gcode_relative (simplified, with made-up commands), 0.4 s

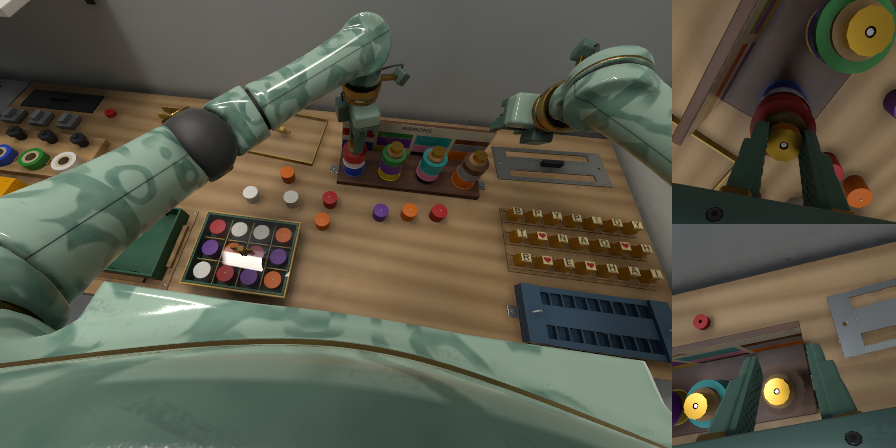R 567 -273 177, 57 1 -82, 1 -100 -1, 37. L 550 23 111, 0 0 -100, -94 -35 0, 25. Base. Camera 122 8 568, 43 6 -90, 14 -99 0

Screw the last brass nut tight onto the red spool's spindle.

T2 G91 G1 X0.0 Y0.0 Z0.0 A0.0 B-0.1 C-0.3 S37.4
